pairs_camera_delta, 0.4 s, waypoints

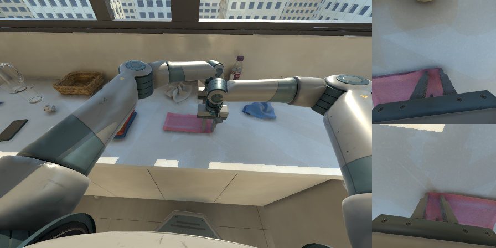R 116 26 662, 1 56 83, -100 -6 6, 36. L 123 -47 728, -1 77 64, 100 6 -6, 36. Base. Head 6 48. Camera 527, 0 -67 -74

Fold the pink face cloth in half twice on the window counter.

R: position x=+0 y=+1 z=+2 rotation rx=-0.5 ry=-0.1 rz=+0.1 grip=-4 | L: position x=-1 y=+2 z=+3 rotation rx=-0.1 ry=+0.0 rz=+0.0 grip=-4 | base forward=+0 left=+0 turn_left=+0.0
